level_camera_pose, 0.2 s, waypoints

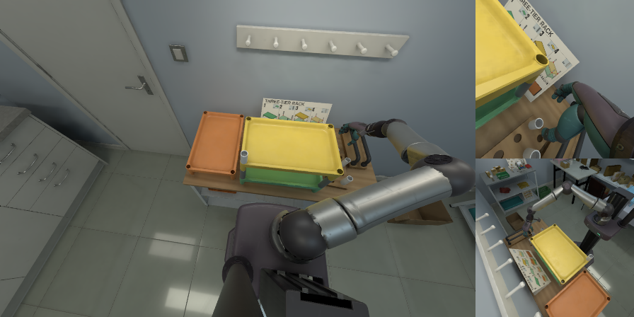R 596 719 529, -1 100 0, -21 0 98, 66, tips 15 7 124, 24 87 126, 7 87 125, -10 40 66, -21 39 59. Base. Camera 958, 0 88 48, 100 0 0
R649680382499600500479500598066t500500500i500500500m500500500r500500500l500500500 B500500500

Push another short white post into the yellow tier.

R654695384500600500483500599066t500499500m500500501
